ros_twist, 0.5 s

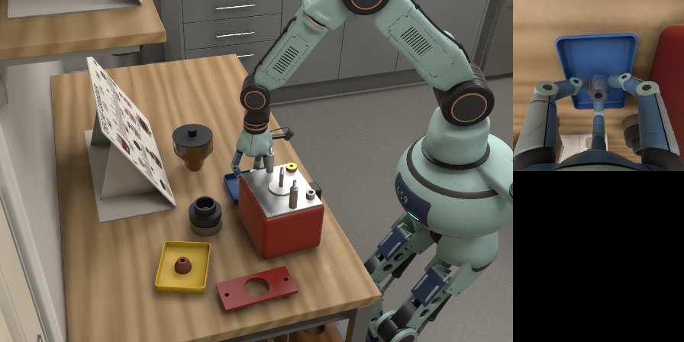R 419 -189 45, 0 0 -100, 59 80 0, 33, tips 0 -25 145, 22 12 145, -20 12 145. Base. Camera 895 928 1002, -31 -73 -61, -92 38 2

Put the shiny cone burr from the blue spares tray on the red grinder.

twist: {linear: {x: -0.023, y: 0.055, z: 0.215}, angular: {x: -0.01, y: 0.01, z: 0.06}}
gripper: {position: 0.018}
thumb: {thumb_x: 0.000, thumb_y: 0.000, thumb_z: 0.000}
index: {index_x: 0.000, index_y: 0.000, index_z: 0.000}
middle: {middle_x: 0.000, middle_y: 0.000, middle_z: 0.000}
cmd_vel: {linear: {x: 0.000, y: 0.000}, angular: {z: 0.000}}
